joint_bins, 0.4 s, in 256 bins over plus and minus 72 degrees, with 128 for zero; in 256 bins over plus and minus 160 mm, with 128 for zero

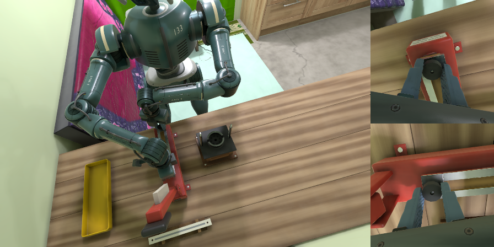R joints 86 26 -90 77 86 -87 -44, 542 -127 101, 1 0 -100, -100 -9 -1, 27. L joints 79 -7 -87 92 79 -94 69, 328 -125 98, 0 0 -100, 48 88 0, 26. Torso joints 410. Base. Camera 782 -27 803, -52 2 -85, 25 96 -13

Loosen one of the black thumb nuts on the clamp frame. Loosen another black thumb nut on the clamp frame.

129 128 126 127 129 129 45 50 124 127 131 127 124 124 211 50 130 128 128 128
